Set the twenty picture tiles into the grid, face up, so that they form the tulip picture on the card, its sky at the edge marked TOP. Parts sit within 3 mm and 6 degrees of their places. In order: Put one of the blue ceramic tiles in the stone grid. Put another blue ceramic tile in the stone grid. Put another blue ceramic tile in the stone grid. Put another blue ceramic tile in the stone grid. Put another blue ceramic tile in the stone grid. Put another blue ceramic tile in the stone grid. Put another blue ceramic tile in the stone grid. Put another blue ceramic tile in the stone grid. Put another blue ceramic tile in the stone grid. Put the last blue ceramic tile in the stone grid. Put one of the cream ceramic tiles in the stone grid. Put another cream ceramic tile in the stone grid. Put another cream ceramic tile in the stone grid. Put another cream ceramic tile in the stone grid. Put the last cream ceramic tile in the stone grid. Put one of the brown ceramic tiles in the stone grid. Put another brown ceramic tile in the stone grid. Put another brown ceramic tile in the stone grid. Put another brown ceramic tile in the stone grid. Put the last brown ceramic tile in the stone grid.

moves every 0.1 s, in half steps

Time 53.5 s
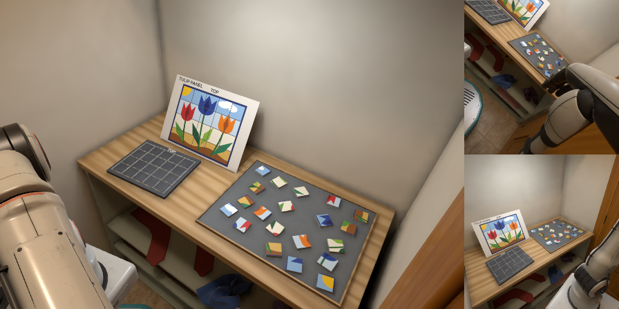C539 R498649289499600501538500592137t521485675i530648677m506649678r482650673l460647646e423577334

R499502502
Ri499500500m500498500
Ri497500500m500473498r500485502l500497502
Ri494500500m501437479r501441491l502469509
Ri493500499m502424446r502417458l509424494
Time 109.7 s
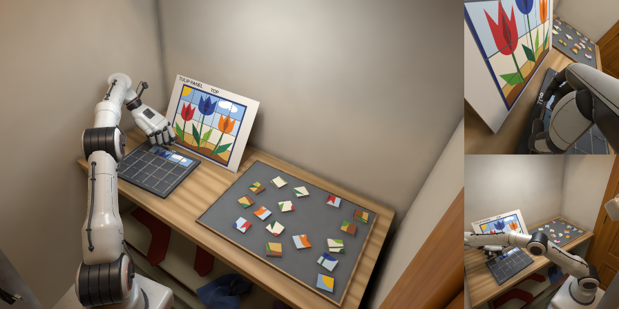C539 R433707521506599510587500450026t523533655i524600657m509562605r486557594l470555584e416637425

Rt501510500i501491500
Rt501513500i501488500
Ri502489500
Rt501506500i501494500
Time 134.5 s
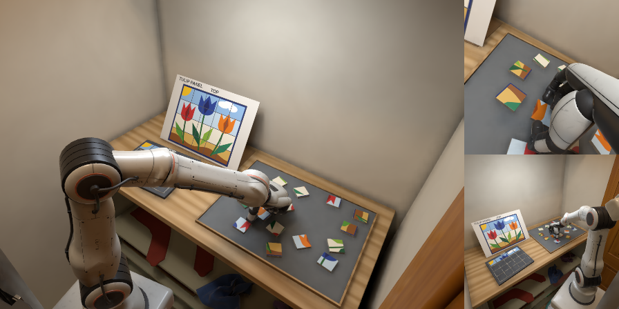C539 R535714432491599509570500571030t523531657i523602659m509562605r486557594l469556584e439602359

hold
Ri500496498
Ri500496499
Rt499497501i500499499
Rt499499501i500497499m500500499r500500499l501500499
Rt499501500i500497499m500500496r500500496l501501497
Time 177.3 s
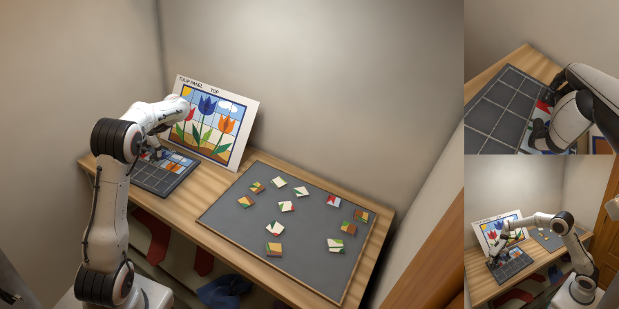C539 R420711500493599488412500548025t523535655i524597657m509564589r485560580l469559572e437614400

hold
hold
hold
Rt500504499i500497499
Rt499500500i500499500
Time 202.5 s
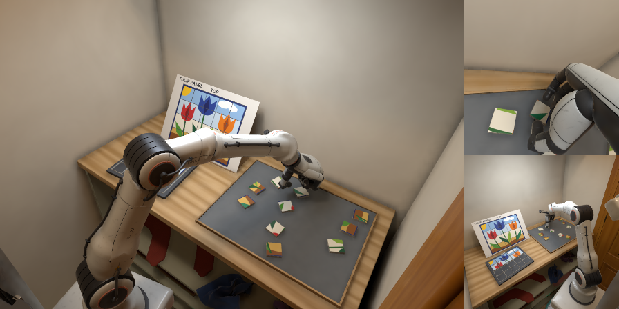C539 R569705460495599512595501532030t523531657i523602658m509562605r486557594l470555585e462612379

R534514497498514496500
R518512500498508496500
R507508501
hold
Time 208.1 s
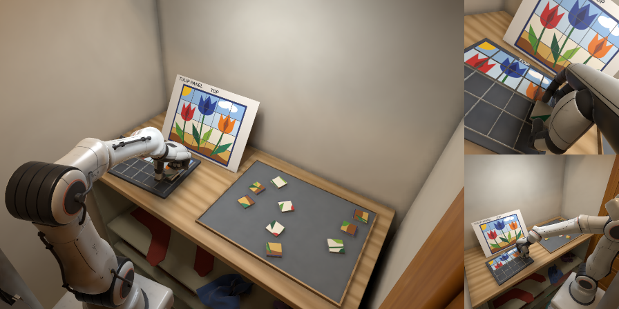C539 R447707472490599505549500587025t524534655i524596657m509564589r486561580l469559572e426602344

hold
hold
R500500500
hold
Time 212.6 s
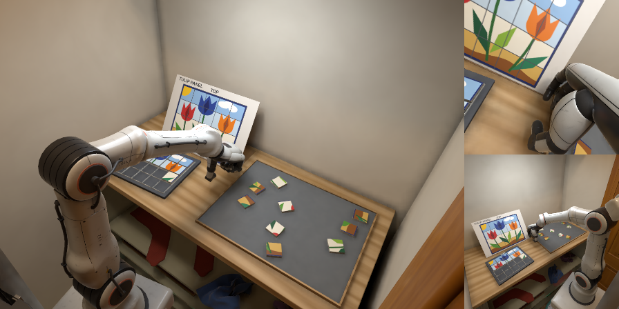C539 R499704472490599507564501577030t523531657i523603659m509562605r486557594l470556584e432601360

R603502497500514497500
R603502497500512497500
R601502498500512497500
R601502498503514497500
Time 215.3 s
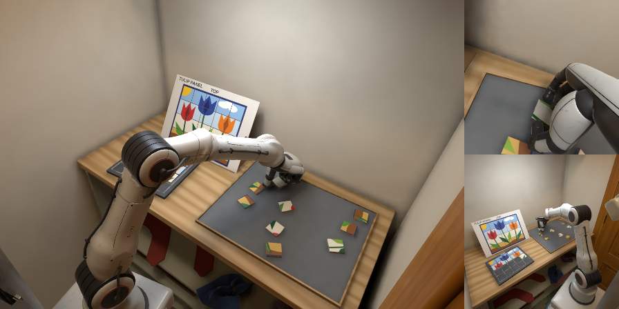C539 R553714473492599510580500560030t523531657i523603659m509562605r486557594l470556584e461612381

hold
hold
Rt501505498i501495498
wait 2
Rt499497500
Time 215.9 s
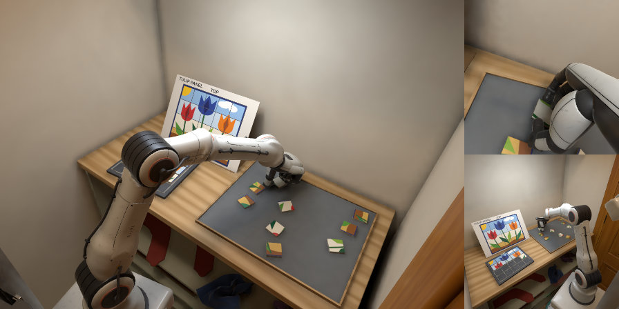C539 R553714473492599510580500560025t524534656i524599657m509562605r486557594l470556584e461612381

Rt499499501i500497499m500500499r500500499
Rt500501500i501495498m500500496r500501497l500500497
R500496500m500499495r500500496
R498488499t500503498m500500495r500500496l501500496
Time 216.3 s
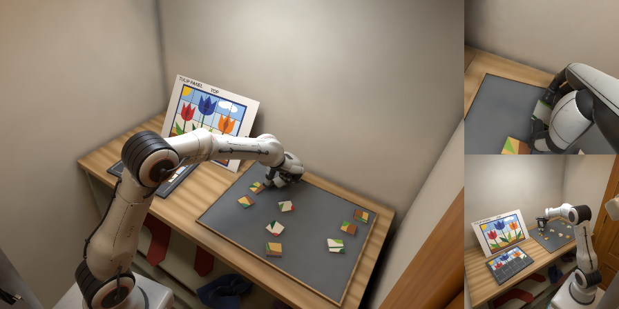C539 R553714473492599510580500560024t523533656i524596656m509561601r486557590l470556581e461612381

R493480496500498500500t501505497i501495499m500500496r500500496l501501496
R481472497500492500500t501506497m500500496r500500496
R463470495500482500500i501494499m500500496r500501496l500501497
R444472492498472499500t500507498i501493498m500500496r500501496l500501497
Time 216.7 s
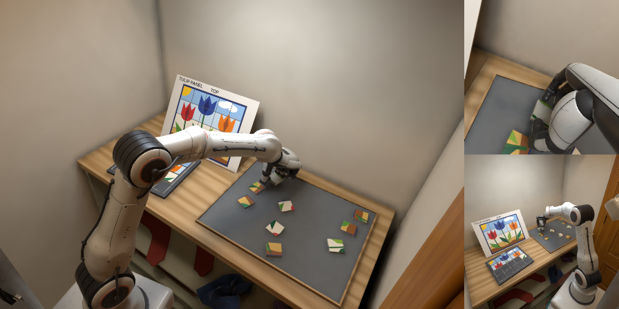C539 R549708472492599509576500566024t524534655i524596657m509561596r486557586l470557578e457610378

R424478492500462500500m500500496r499501496l500501497
R408486492499454502500m500501496r499501496l500501497
R398494491500450503500
R396498494500450503500i501492497m500501497r500502498l500501498
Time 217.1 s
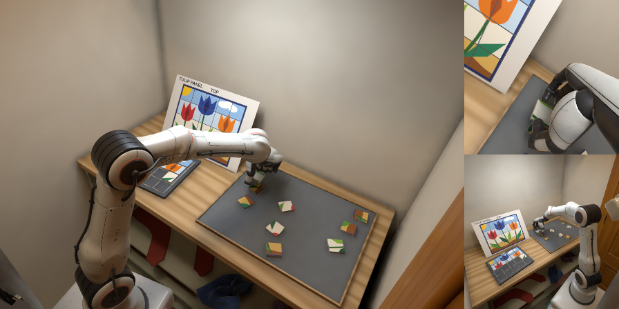C539 R527705470491599506547499588024t523534655i524596657m509562591r486558581l469558574e450606372

R397500495500450503500
R396502497499448504500m500501498r500502499l500501499
R398502498499450504500
R395502501499450504500
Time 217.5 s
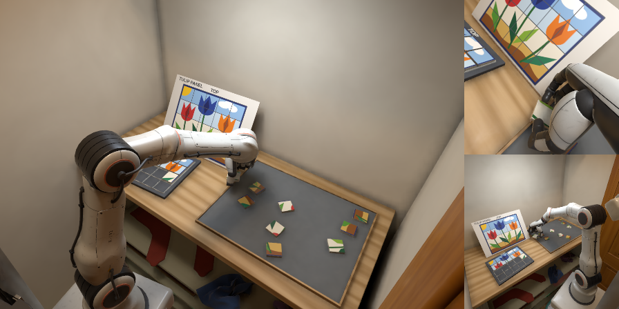C539 R505704469490599501511500599025t523534655i524596657m509564589r486560580l469560572e444604368

R395502501499448504500
R394502503499448504500
R395504504499450504500
R396504507499450504500
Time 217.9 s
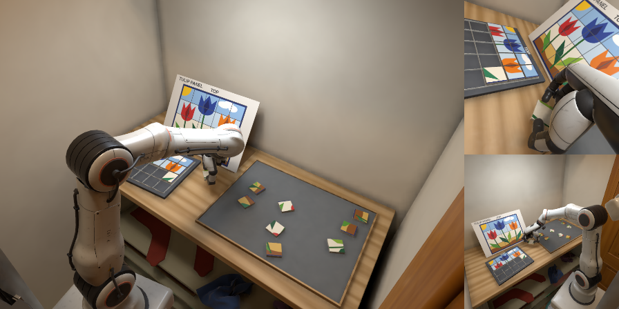C539 R482704469490599497472500596025t523534655i524596657m509564589r486560580l469560572e440603368

R396502510499450504500
R395502511499448504500
R396502513497448503500
R398502514497450503500
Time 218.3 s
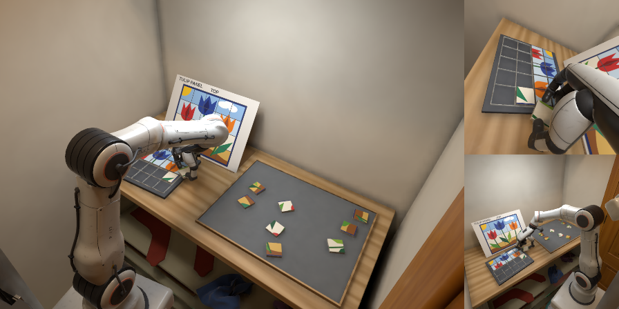C539 R459704472492599492438501578025t523534655i524596657m509564589r486560580l469560572e439603371

R399502515499452504500
R408502514500456503500
R422506513499462504500
R439512511499470504500
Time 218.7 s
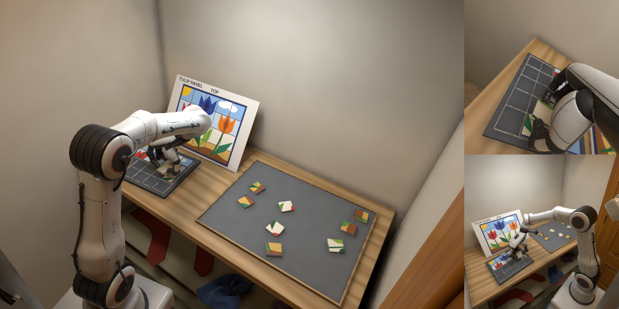C539 R442705474494599490418501557025t523534655i524596657m509564589r486560580l469560572e438605377

R460516508500480503500
R476516504500490503500
R489512501499496502500
R496506499499498502500
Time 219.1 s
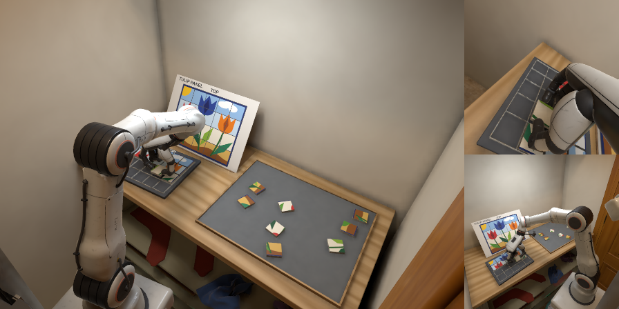C539 R436708475495599489412501548025t523534655i524596657m509564589r486560580l469560572e438606381

hold
hold
R502506501497496503500
R503512503493492505500
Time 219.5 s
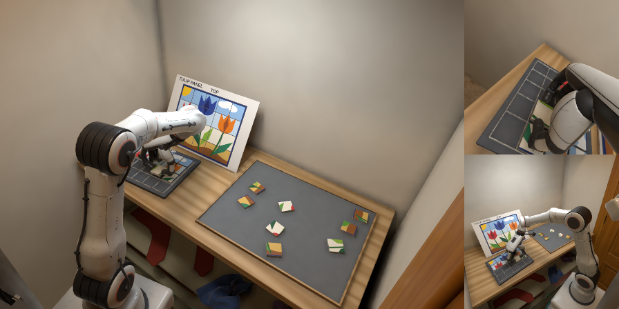C539 R436708475494599488412500547025t523534655i524596657m509564589r486560580l469560572e439606382

R503514503493494505500
R500510500496498502500
R500508500497500500500
R500506500
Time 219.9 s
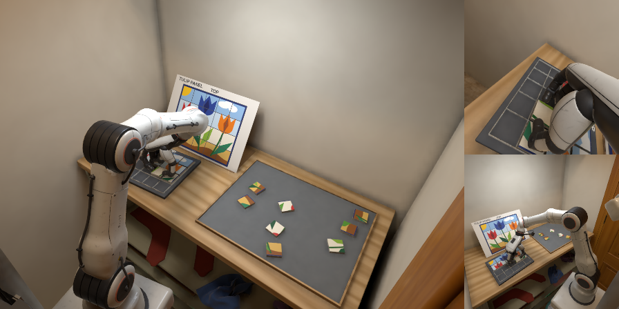C539 R436710476492598484410500544025t523534655i524596657m509564589r486560580l469560572e440608386

hold
hold
Rt500505499i501494497r500501499
Rt500502500i500498499r500500499
Rt500499500i500501500r500499500
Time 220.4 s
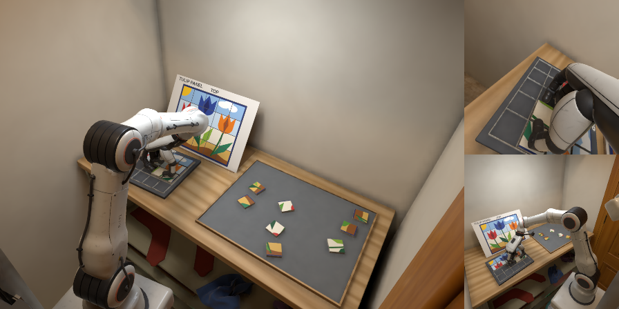C539 R436710476492598484410500545025t523533655i524595656m509564589r486561580l469560572e440608386

Ri500502500r500500501
Rt500498499i500503500
Ri500504500m500499505r500499502l501498503
Rt500500499i499503500m500499508r500498506l500499505
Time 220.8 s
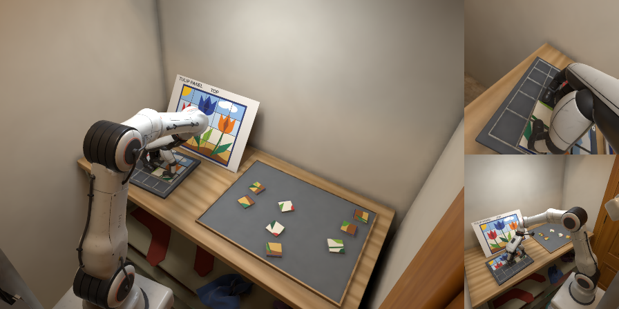C539 R436710476492598484410500545028t523532654i524599656m509563592r486559582l469558574e440608386

Rt500501500m500499508l501497508
Rm500500509r500496506
Rm500500508r500497505l500500504
Rm500500506r500498504l500500502
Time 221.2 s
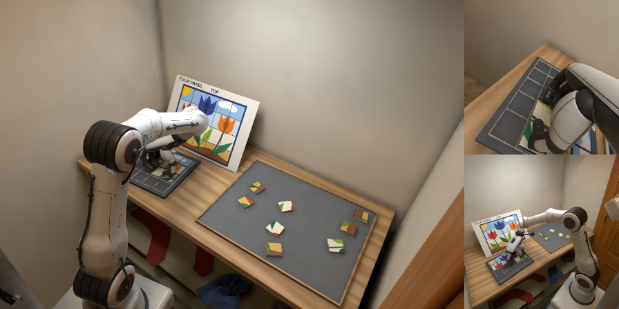C539 R436710476492598484410500545027t523533654i523600656m509562603r486555590l469557581e440608386

Rl500500502
Rr500501502l501499503
Rm500500501l501500502
R498496499r500501502l501499501
R498490499
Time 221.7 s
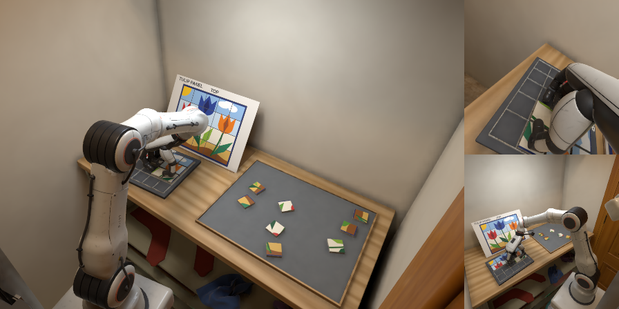C539 R436710476492598484410500545027t523533654i523600656m509562605r486556593l470556584e440608386

R501492498
Rr499501501
hold
hold
R500494500
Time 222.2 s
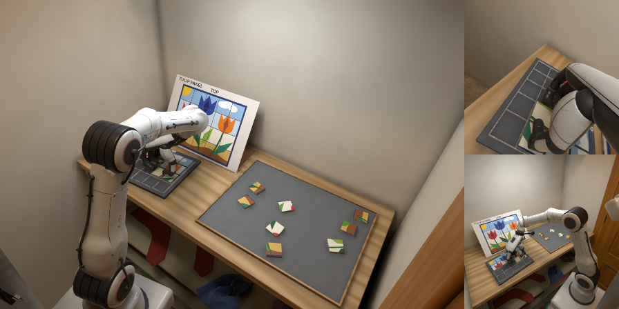C539 R436709476492598484410500545027t523533654i523600656m509562605r486557594l470555584e440608386

R498486496
R493488486
R488496474
R484500469
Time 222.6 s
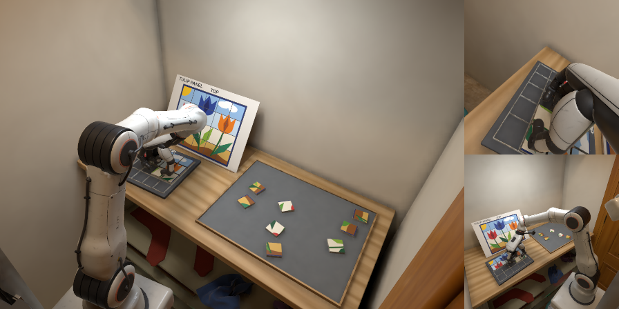C539 R435707474492598484410500545027t523533654i523600656m509562605r486557594l470555584e439606382

R486502470
R491504482
hold
R501502498
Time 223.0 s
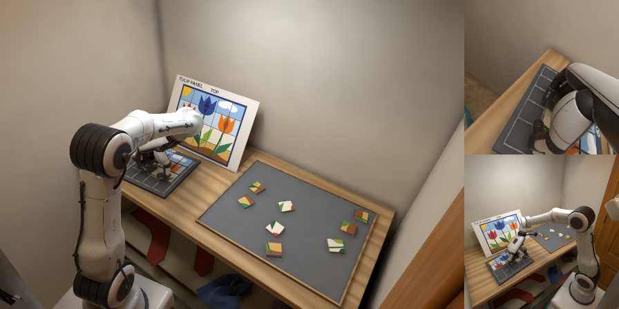C539 R433707469492598484410500545027t523533654i523600656m509562605r486557594l470555584e437605379

hold
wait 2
Rt501507500i501494500
Rt501513500i501489500
Rt501513500i502488500
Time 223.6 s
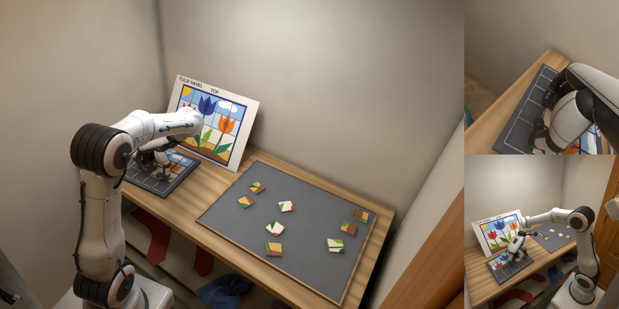C539 R433707469492598484410500545018t524539655i524595657m509562605r486557594l470555584e437605379

Ri501494500
Rt500504500i501495500
Rt500492500i500499500
Rt500495499i500495498m500500498r500500498l500501499
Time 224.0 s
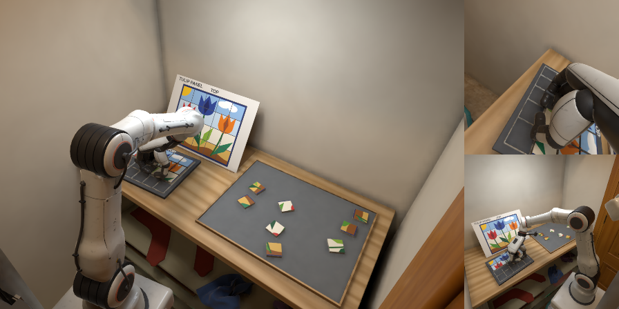C539 R433707469492598484410500545008t524546655i525587657m509562605r486557594l470555584e437605379

Rt500501500i500498500m499500500r501500500l500500501
Rt500503500i499500500r500500501l500500501
Rt500504500i500499500m500500501r500501500l501500500
Rt500502500i500499500r499500500l501500500
hold
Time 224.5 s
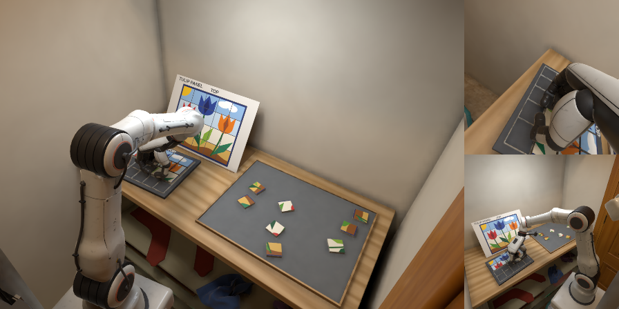C539 R433707469492598484410500545006t525546654i525585656m509562605r486557594l470556584e437605379

Rt500503499i500497499m500500498r500500498l500500498
Rt500506498i501494498m500500495r500500496l501500496
R498506499t500500501i500499500m500500501r500500501l500500501
R498516499t500499501i500502501l500500502
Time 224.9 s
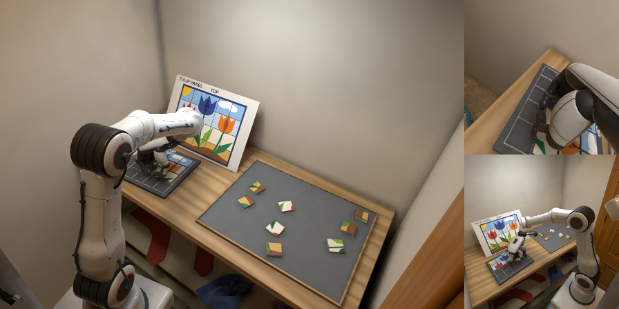C539 R433707469492598484410500545001t525549654i526582656m509561603r486557592l470555583e437605379

R500520500
R502518501
R503512503
R503506505
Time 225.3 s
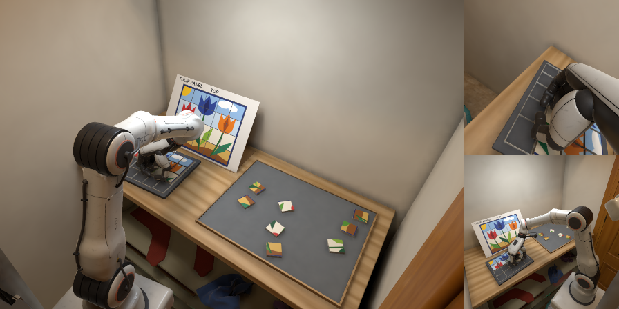C539 R433711469492598484410500544004t524548654i526585657m509562605r486557594l469556585e438606381

R505502509
R505500509
R506500508
R506502508
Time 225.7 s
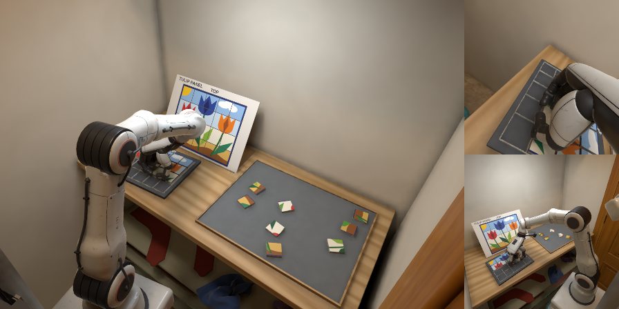C539 R434710471492598484410500545004t525548654i526585657m509562605r486557594l469556585e439607383

R505502509
R505502512t499500500
R508498515
R512490520i499500500
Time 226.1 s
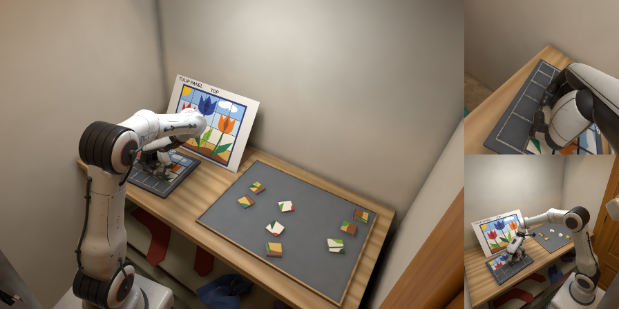C539 R434710472491598483410500544003t527549654i526584656m509562605r486557594l469556585e439607384

R513488521t496500501
R513496519t494500501i498502501
hold
R511512512t493500501
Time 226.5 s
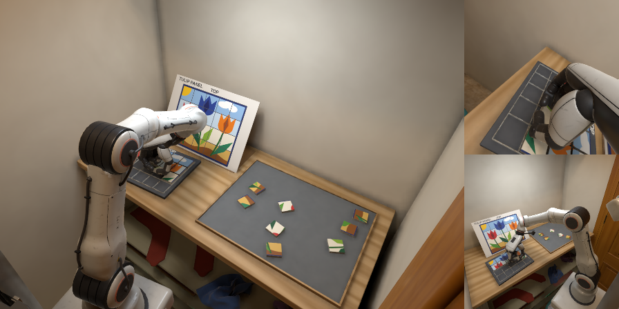C539 R435707474491598484410499544003t528549654i526583655m509562605r486557594l469556585e439607384

Ri498502502
Rt492493501i496509502
Rt491485501i495517502
Rt490480502i494523501
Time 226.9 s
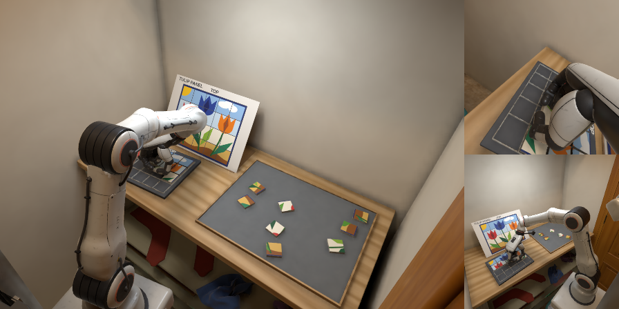C539 R435707474491598484410499544005t527548653i526585654m509562605r486557594l469556585e439607384

Rt489478503i493525502
Rt489480502i494520502
Rt488486501i498504501
Rt485490500i501492500
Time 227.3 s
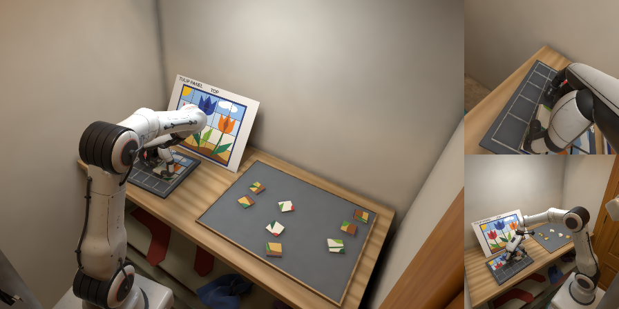C539 R435707474492598484411500546038t529527654i522609657m509562605r486557594l469556585e439607384

R509512508t484494501i501490500
R506512508i501493500
R500508503t499507500
Rt507510500i500499500
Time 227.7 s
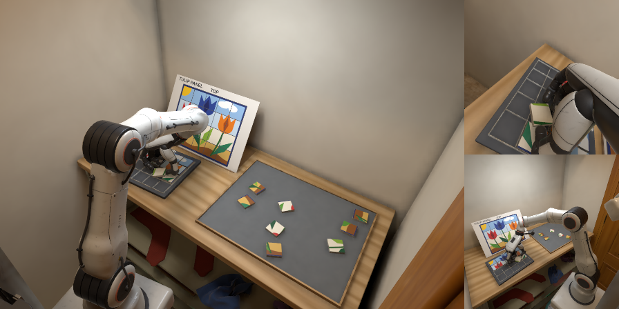C539 R436709476492598484411500545036t514524655i523600657m509562605r486557594l469556585e440608386

Rt509509500
hold
hold
Rt501501500
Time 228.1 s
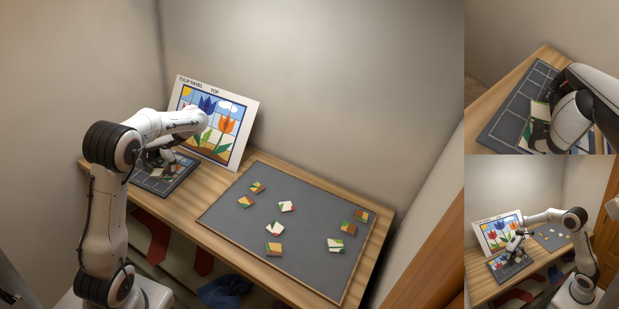C539 R436709476492598484410500545027t523533655i523600657m509562605r486557594l469556585e440608386

hold
R500502497
hold
hold
hold
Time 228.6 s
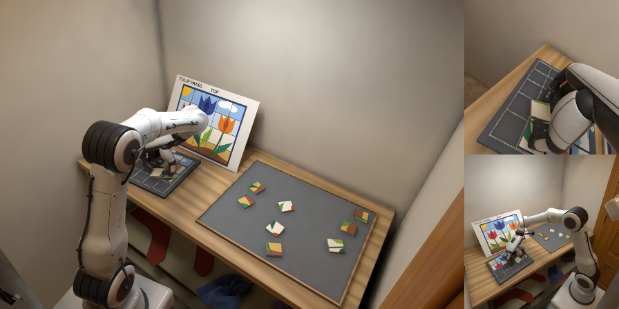C539 R436709475492598484410500545026t523533655i523600657m509562605r486557594l469556585e440608386

R500496500t499497502i499502502
R498492499500498500500
R498492496500488500500
R495494493500476500500i500501500
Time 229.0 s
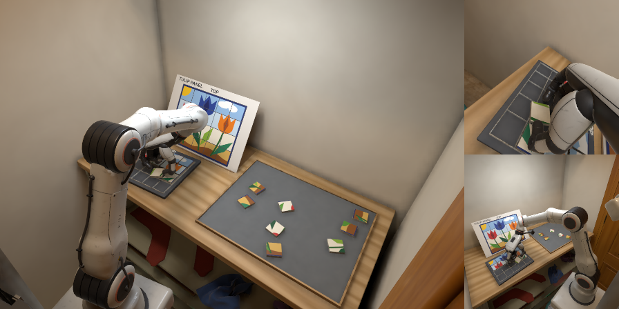C539 R436707475493598484408500539030t523531657i523602659m509562605r486557594l469556585e440608386

R495498493500470500500
R495500493498468499500
R497502495498470499500
R497502497497478500500
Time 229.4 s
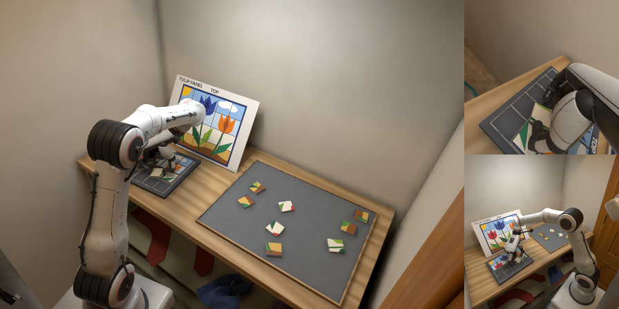C539 R435707474497599483402500519031t523530657i523602659m509562605r486557594l469556585e440610391

R500502500499488502500
hold
hold
R500502497498500499500
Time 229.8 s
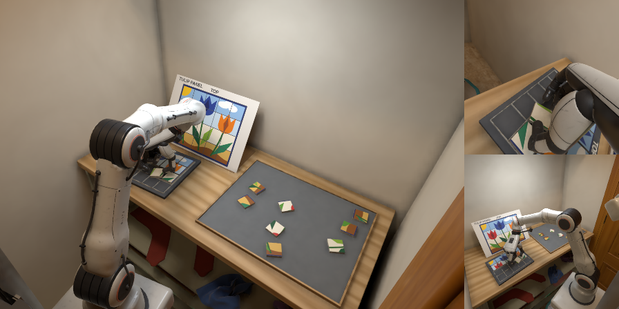C539 R435707474497598483401500514031t523530657i523602659m509562605r486557594l469556585e441611392

hold
hold
R500508500499500494500
R500516500499500489500
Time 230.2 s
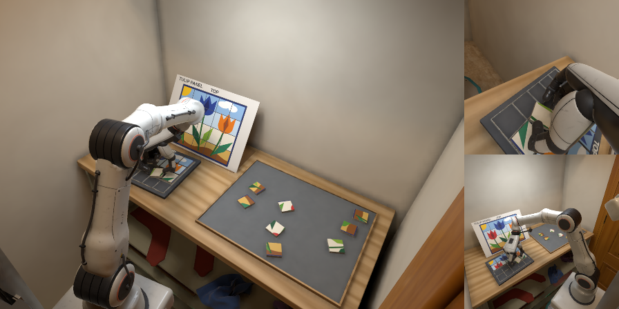C539 R435708474501598482401503514031t523530657i523602659m509562605r486557594l469556585e440611392

R498516499499500489500
R498514499499500489500
R498508499
R498506499501500496500
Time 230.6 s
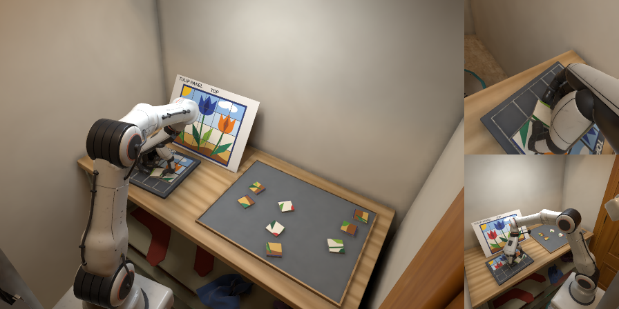C539 R435710474507598481401509513031t523530657i523602659m509562605r486557594l469556585e439611392

hold
hold
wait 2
Rt501503498i501497498
Rt501505498i501495498
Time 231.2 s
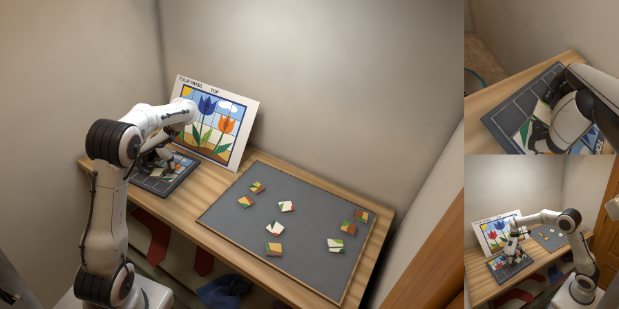C539 R435710474508598481401511514028t523532656i523601657m509562605r486557594l469556585e438610392

hold
Ri500496499
Ri500495500
Rt499497501i500499499
